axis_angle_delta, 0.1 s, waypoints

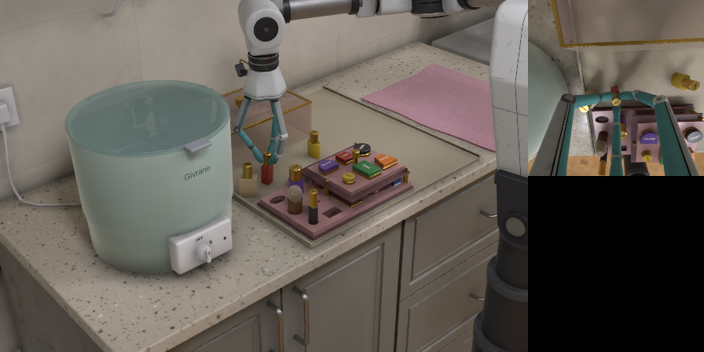R 571 0 70, 0 0 -100, -67 -74 0, 11, tips 0 -11 198, 10 6 198, -10 7 199. Base. Camera -387 1062 879, 58 -63 -51, -75 -66 -4

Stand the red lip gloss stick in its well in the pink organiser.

position: 0.0 0.1 0.1; rotation: -0.02 0.01 1.00 0.2; gripper: 0.8; thumb: 0.0 1.6 -0.6; index: -2.1 -1.3 -1.0; middle: 2.2 -1.3 -1.0
base: 0.0 0.0 0.0
